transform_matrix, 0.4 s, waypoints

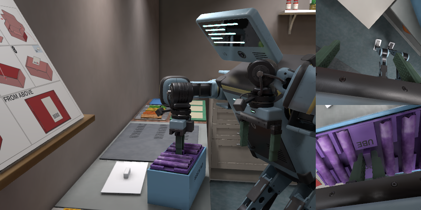R 503 80 139, 2 3 -100, -65 -76 -4, 14. L 401 358 230, 0 -1 -100, 0 -100 1, 110. Base. Camera 940 996 519, -35 -91 -21, -93 36 0
right matrix: 0.759 -0.650 0.025 0.503 -0.651 -0.759 0.028 0.080 0.001 -0.037 -0.999 0.139; gripper: 0.014
left matrix: 1.000 -0.001 0.004 0.401 -0.001 -1.000 -0.005 0.358 0.004 0.005 -1.000 0.230; gripper: 0.110
base: 0.000 0.000 0.000

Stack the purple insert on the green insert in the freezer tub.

right matrix: 0.759 -0.650 0.025 0.503 -0.651 -0.759 0.028 0.080 0.001 -0.037 -0.999 0.135; gripper: 0.011
left matrix: 1.000 -0.002 -0.001 0.401 -0.002 -1.000 0.000 0.357 -0.001 0.000 -1.000 0.230
